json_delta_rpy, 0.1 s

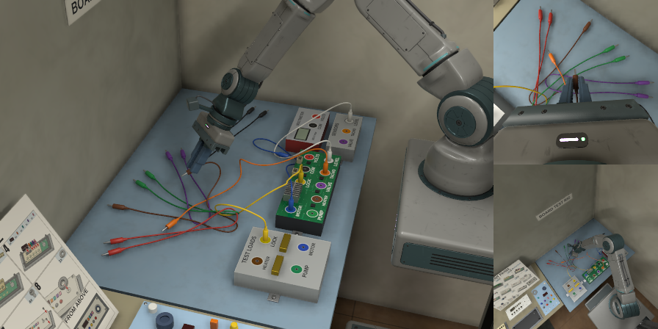R 654 -2 101, 40 36 -84, 67 -74 0, 10. Base. Camera 214 1172 1008, 21 -78 -58, -96 -26 1

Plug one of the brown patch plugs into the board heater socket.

{"arm": {"position": {"x": -16.6, "y": -3.9, "z": 4.6}, "rotation": {"roll": -2.2, "pitch": 2.2, "yaw": 2.8}, "grip": 0.00}}
